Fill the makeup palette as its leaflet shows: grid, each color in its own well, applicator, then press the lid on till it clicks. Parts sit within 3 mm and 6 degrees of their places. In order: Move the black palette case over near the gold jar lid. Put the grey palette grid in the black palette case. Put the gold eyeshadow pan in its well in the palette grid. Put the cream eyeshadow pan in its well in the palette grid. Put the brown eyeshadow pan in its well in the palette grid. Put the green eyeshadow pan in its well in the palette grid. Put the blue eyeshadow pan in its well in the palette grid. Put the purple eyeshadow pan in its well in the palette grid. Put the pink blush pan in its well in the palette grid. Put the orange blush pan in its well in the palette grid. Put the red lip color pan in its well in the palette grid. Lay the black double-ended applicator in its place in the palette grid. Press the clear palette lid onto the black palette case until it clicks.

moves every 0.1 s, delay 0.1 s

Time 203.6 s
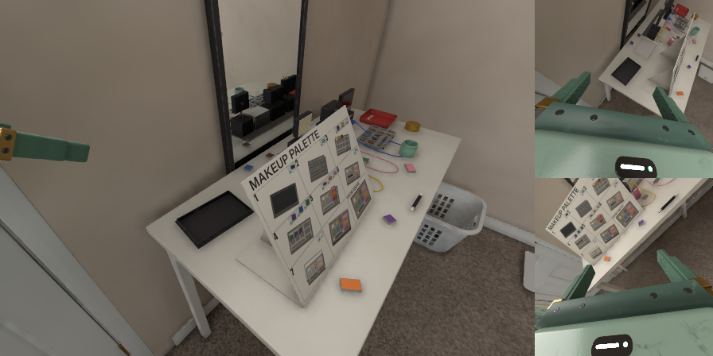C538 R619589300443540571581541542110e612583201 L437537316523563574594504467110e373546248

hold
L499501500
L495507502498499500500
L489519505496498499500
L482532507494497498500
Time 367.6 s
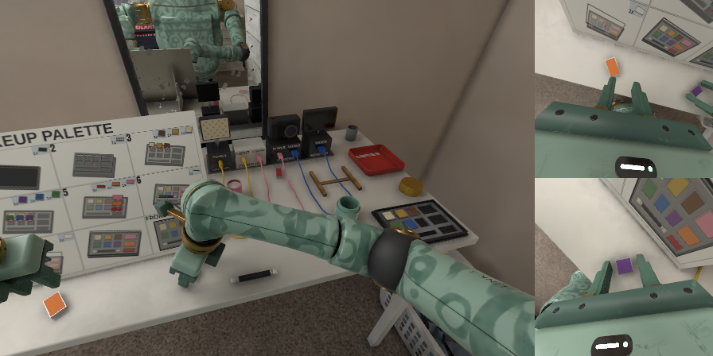C538 R462618326466594509527500596044e550581305 L411597305491596528595500530029e368540236

R500498500
hold
R500499499500500500460
R500499500500500500460
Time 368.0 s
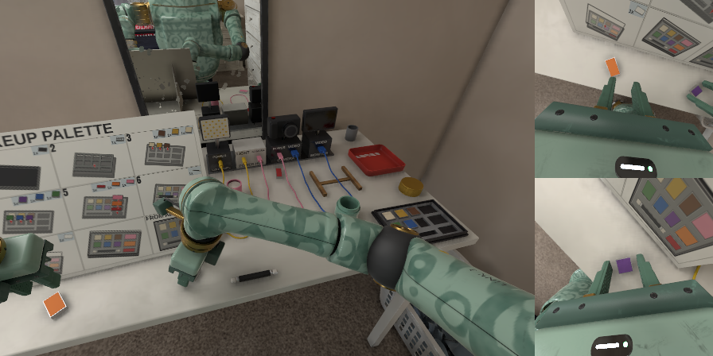C538 R462618326467594509527500596044e549581306 L411597305491596528595500530029e368540236

R500499500500500500465
hold
R501498499
R501491499
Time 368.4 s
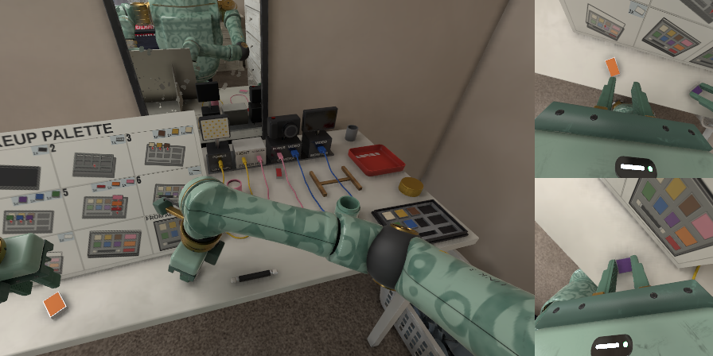C538 R462617326467594509527500596025e549581306 L411597305491596528595500530029e368540236

R500481500
R500466500
R500458500
R500471500
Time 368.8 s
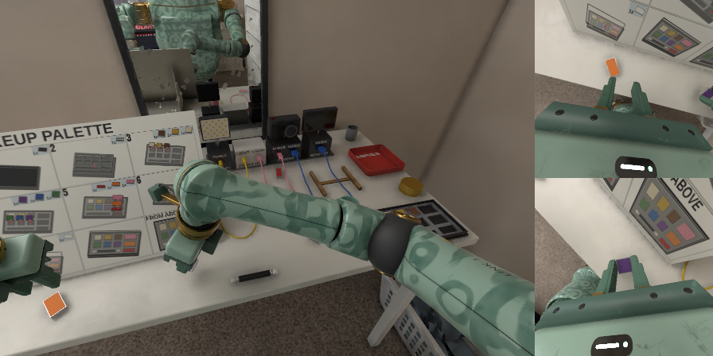C538 R462607326466594509527500596025e549576308 L411597305491596528595500530029e368540236

R500489500
hold
hold
R512499502500503500500
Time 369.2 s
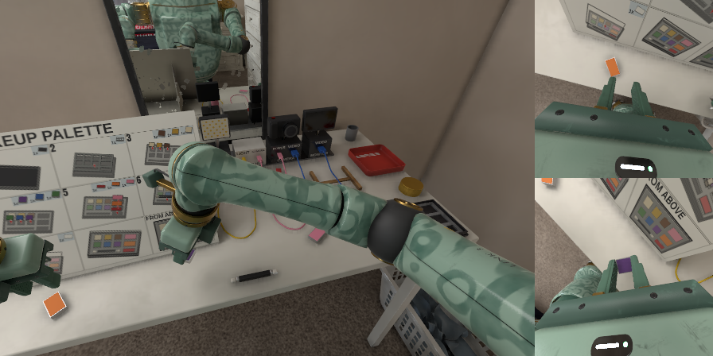C538 R462602326467594509527500596025e549572310 L411597305491596528595500530029e368540236

R525499505499506500500
R540500509498509500500
R551501512497512500500
R558501513497514500500e552502497
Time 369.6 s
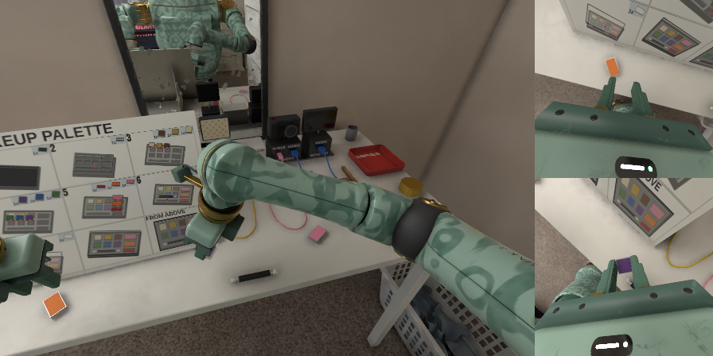C538 R474602329467594511537502593025e558572311 L411597305491596528595500530029e368540236

R560501513497514499500e552500493
R561500514497514499500e552496491
R561500514496515499500e552494488
R561501514496515499500
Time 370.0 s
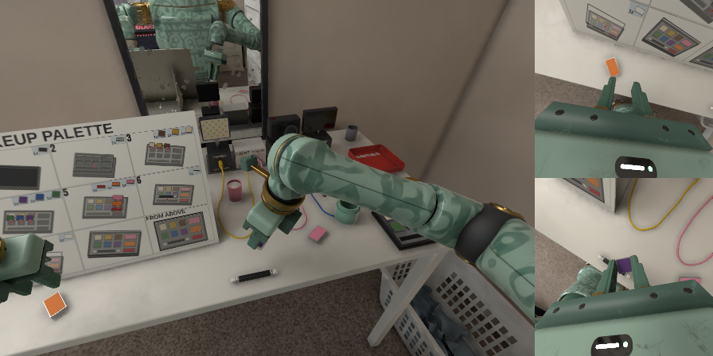C538 R500602334469594514555506583025e581572308 L411597305491596528595500530029e368540236

R562501514497515499500
R562501513497514499500
R561501513497514499500
R560501514497514500500
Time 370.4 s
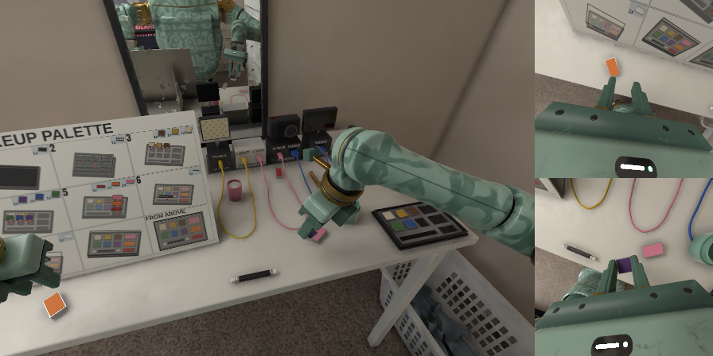C538 R526602340473595516572509569025e602568300 L411597305491596528595500530029e368540236

R560500514497514500500
R561500513496515499500
R560500513497515499500
R560501513497514499500
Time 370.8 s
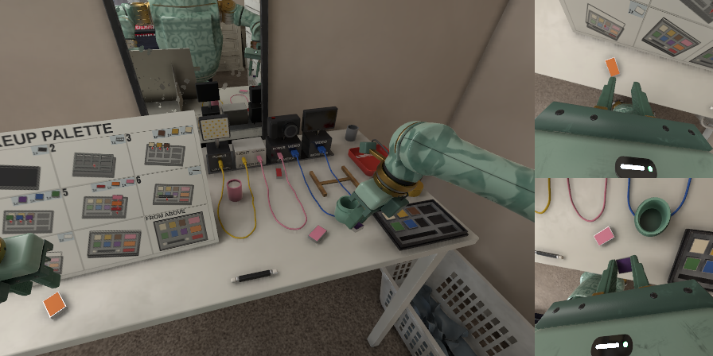C538 R552603345476596516585513551025e617562289 L411597305491596528595500530029e368540235

R561501514497514500500
R560502513497515500500
R559505513498514499500
R555510512498512499500
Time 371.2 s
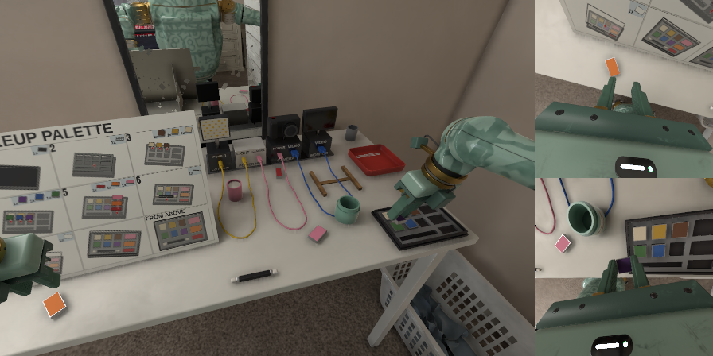C538 R579604351479596517594515531025e626555280 L411597305491596528595500530029e368540235

R549514511499509500500
R537513508500505500500
R524510505500503500500
R511506502
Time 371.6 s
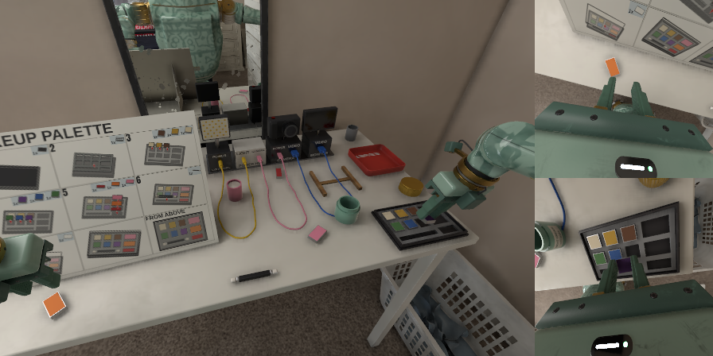C538 R598609355481597517597516520025e628554276 L411597305491596528595500530029e368540235

hold
hold
hold
hold
hold
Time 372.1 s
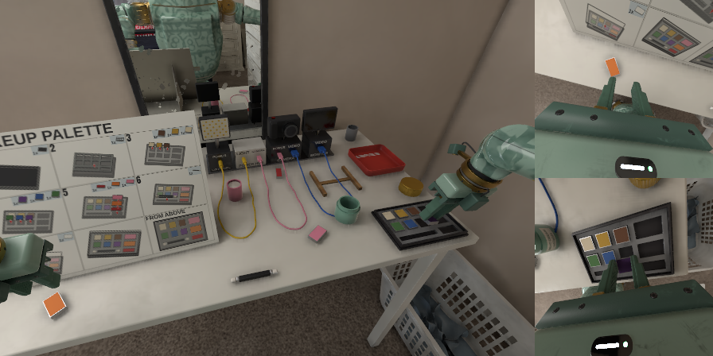C538 R599610355481597517597515519025e629554276 L411597305491596528595500530029e368540236

hold
hold
hold
R499499500
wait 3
R500503504
R499507507
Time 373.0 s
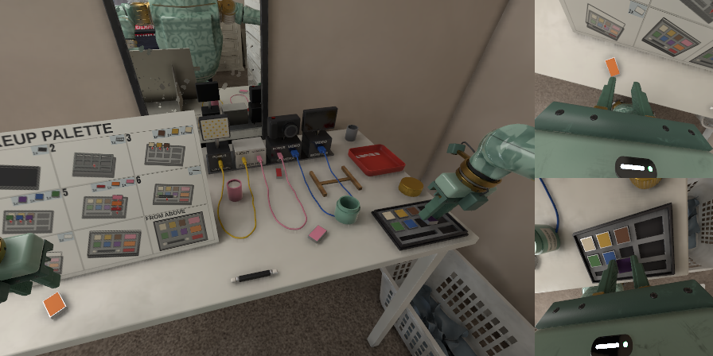C538 R599610355481597517597515519025e628554276 L411597305491596528595500530029e368540236

R498508507
R499507505500500499500
R500506502
R500505501
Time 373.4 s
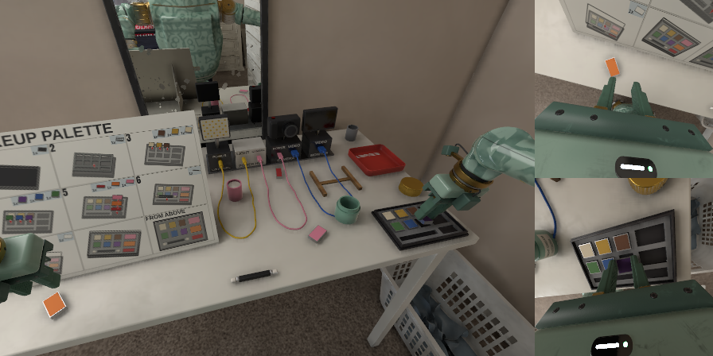C538 R599613358481597517597515519025e626557278 L411597305491596528595500530029e368540236

R501503501
hold
R501499501
R502499502
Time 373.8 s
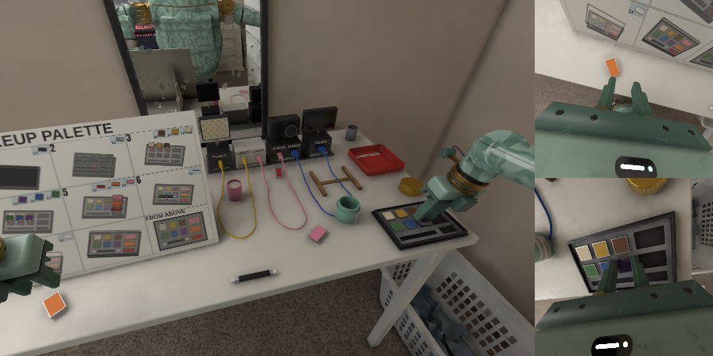C538 R599615359482597517597515520025e626558279 L411597305491596528595500530029e368540235

R502500502
R501500502
R500500500504501500500
R500501499507501500500
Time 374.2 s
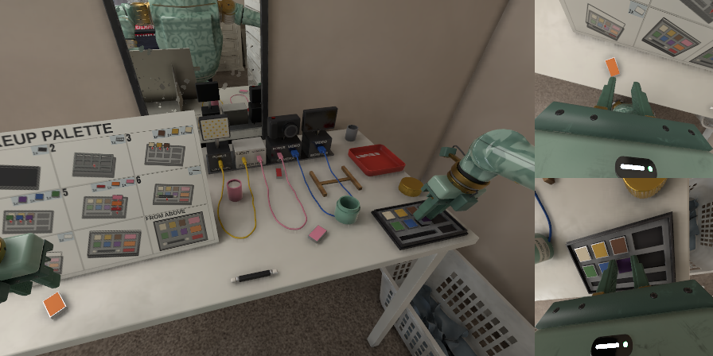C538 R599615360482597517597515520025e625558280 L411597305491596528595500530029e368540236

R500501498505500500500
R500500499502500501515
R500499500501500500504
R500498499500500500500
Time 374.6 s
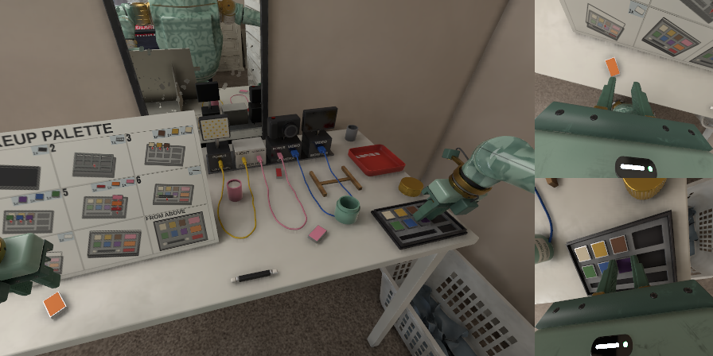C538 R599615359482595524597514520025e628557276 L411597305491596528595500530029e368540236

R500495499
R500490500
R500481500
R500472500
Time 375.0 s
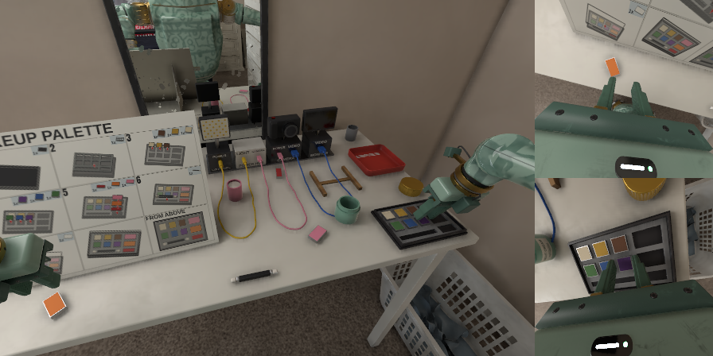C538 R599613359482595524597514520029e628556276 L411597305491596528595500530029e368540235

R500467500
R500468500
R500480500
R500493500
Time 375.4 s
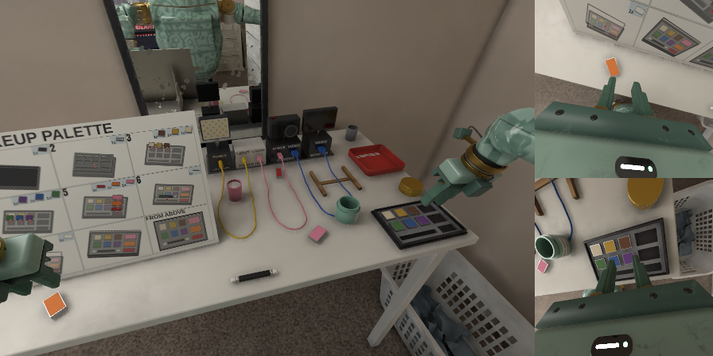C538 R599601359482595524597514520029e628552276 L411597305491596528595500530029e368540236

hold
hold
R491495499500503499509
R480489498501508498500
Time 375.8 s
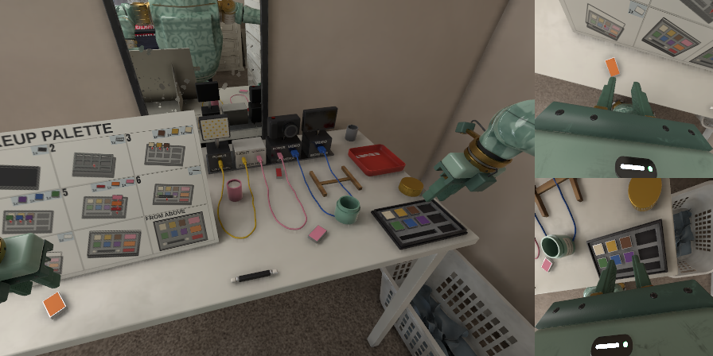C538 R599599359482595524597514520029e628552277 L411597305491596528595500530029e368540236

R467486499501513498500
R457485501501517497500
R450489505501519497500
R447494507501521497500
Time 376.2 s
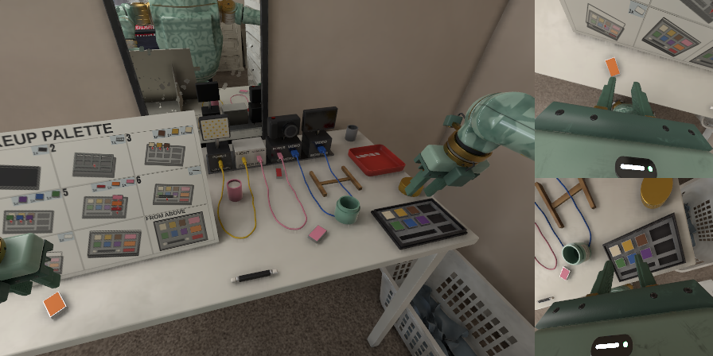C538 R586594359489596527599511502038e625554281 L411597305491596528595500530029e368540236

R445498503500521497500
R445499496500521496500
R448501487500522496500
R450504480500522497500
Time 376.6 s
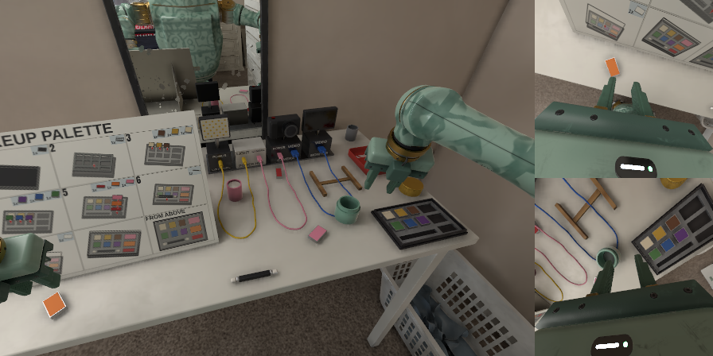C538 R563592361502596529596506472038e612557296 L411597305491596528595501530029e368540236

R454516480500521497500
R460529484500520497500
R467537489499518497500
R475538493499514498500
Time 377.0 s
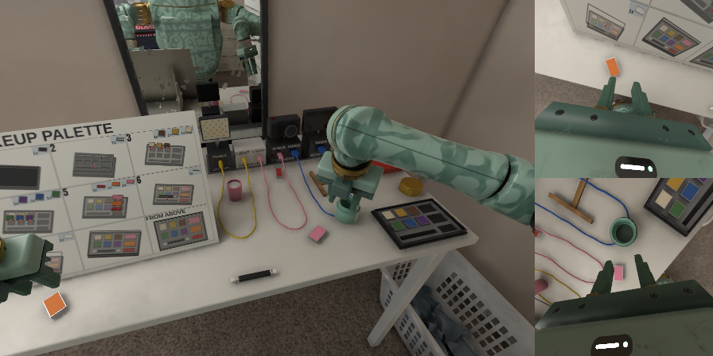C538 R543599354515595527583502444038e598558306 L411597305491596528595500530029e368540236

R483530496500510499500
R489520497500507500500
R495509498
hold
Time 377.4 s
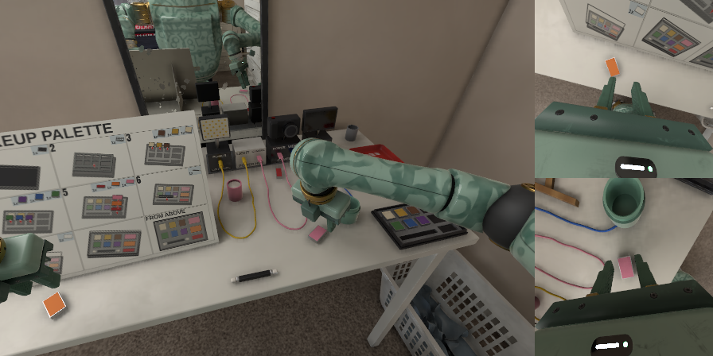C538 R535612352522595522572500431038e588564309 L411597305491596528595500530029e368540236

R500499500500500500500
hold
hold
hold
